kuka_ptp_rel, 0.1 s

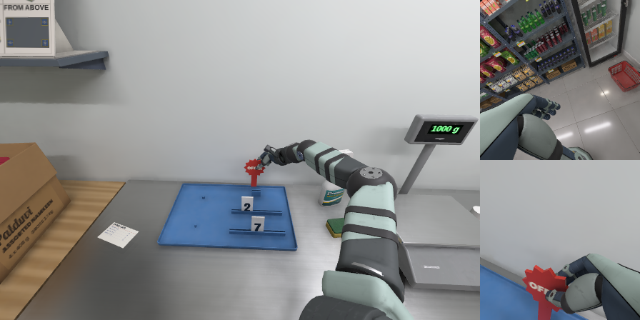R joints 136 79 29 63 26 -16 -30, 541 -632 1087, 49 42 -77, 65 -76 0, 1, tips 13 32 104, 20 45 105, 6 45 105, -9 35 48. L joints 160 -12 -77 79 64 -95 20, 201 474 1460, 36 5 -93, 83 -47 30, 81, tips 13 10 103, 18 -89 104, 3 -89 105, -11 -90 102. Torso joints 821. Base. Head -47 33. Camera 114 -68 1575, 57 -61 -54, -73 -68 0

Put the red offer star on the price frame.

R: PTP_REL {A1 3.72, A2 0.28, A3 0.63, A4 3.50, A5 3.98, A6 3.11, A7 0.36}
R: GRIP(0.0)
R: SET_ring({ring_x 0.0, ring_y 1.0, ring_z -0.8})
